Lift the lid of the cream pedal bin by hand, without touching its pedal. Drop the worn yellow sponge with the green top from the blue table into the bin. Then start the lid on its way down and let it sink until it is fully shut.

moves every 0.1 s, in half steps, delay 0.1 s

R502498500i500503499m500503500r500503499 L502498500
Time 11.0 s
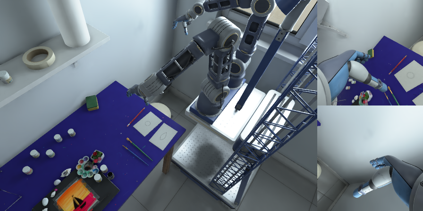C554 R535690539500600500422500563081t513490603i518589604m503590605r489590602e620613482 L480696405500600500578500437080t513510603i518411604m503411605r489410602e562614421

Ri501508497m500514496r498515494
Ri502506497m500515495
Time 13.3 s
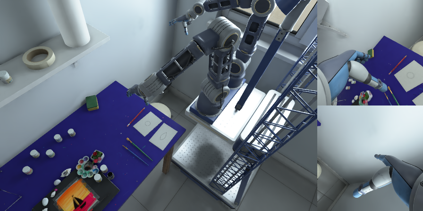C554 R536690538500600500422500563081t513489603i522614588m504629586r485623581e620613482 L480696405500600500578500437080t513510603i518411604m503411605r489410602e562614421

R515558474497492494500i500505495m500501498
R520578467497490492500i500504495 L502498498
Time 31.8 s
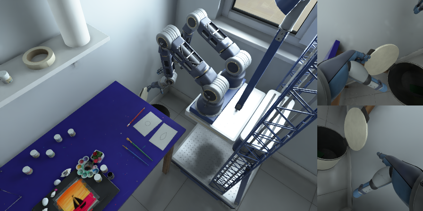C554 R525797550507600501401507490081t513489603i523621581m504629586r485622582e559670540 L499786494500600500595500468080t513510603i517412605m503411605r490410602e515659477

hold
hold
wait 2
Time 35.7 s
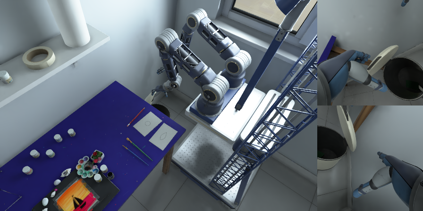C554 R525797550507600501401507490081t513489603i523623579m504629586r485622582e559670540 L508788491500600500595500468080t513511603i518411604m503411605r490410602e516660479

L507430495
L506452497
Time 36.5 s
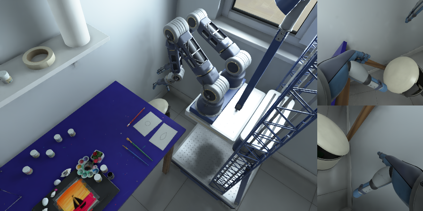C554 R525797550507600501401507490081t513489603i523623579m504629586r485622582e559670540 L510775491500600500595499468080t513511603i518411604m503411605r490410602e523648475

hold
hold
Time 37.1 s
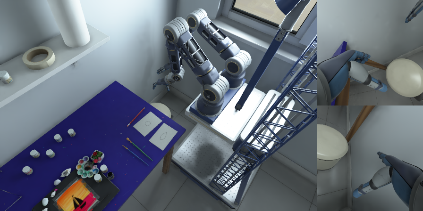C554 R525797550507600501401507490081t513489603i523623579m504629586r485622582e559670540 L510775491500600500595499468080t513511603i518411604m503411605r490410602e523648475

hold
hold
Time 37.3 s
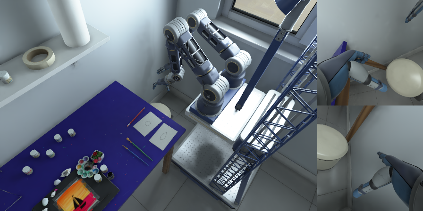C554 R525797550507600501401507490081t513489603i523623579m504629586r485622582e559670540 L510775491500600499595499468080t513511603i518411604m503411605r490410602e523648475

hold
hold
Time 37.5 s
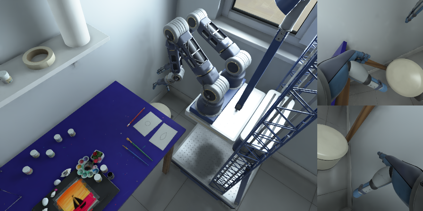C554 R525797550507600501401507490081t513489603i523623579m504629586r485622582e559670540 L510775491500600499595499468080t513511603i518411604m503411605r490410602e523648475

hold
hold
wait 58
done
